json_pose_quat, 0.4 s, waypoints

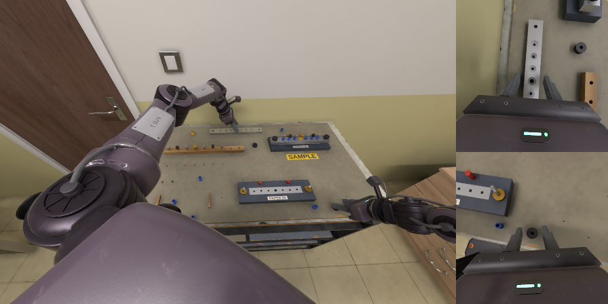R 549 -169 55, 30 40 -86, 80 -60 0, 41. L 687 402 55, 30 -39 -87, -79 -61 0, 49. Base. Head 36 50. Camera 120 46 624, 52 38 -77, 59 -81 0
{"right": {"position": [0.549, -0.169, 0.055], "rotation": [0.117, -0.863, -0.434, -0.233], "gripper": 0.041}, "left": {"position": [0.687, 0.402, 0.055], "rotation": [0.113, 0.868, -0.424, 0.230], "gripper": 0.049}, "base": [0.000, 0.000, 0.000], "head": [0.628, 0.868]}

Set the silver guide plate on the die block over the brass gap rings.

{"right": {"position": [0.550, -0.168, 0.046], "rotation": [0.137, -0.821, -0.509, -0.221]}, "left": {"position": [0.686, 0.401, 0.033], "rotation": [0.115, 0.869, -0.420, 0.234]}}
